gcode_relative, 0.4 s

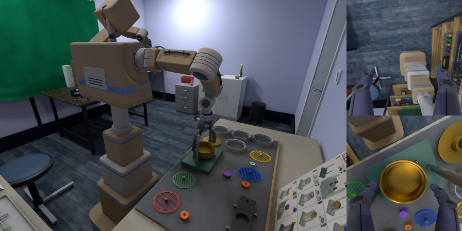R 125 -515 101, 0 0 -100, 92 -40 0, 122, tips 0 -71 146, 0 68 147. L 410 149 353, 0 0 -100, 0 -100 0, 126, tips 0 75 146, 0 -74 147. Base. Camera -599 -846 590, 74 55 -38, 59 -81 0

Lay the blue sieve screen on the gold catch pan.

T1 G91 G1 X0.4 Y-5.5 Z10.8 A0.1 B0.1 C-0.5 S111.5
T1 M100 (thumb) 0.0 14.3 0.0
T1 M100 (index) 0.0 -12.6 0.1
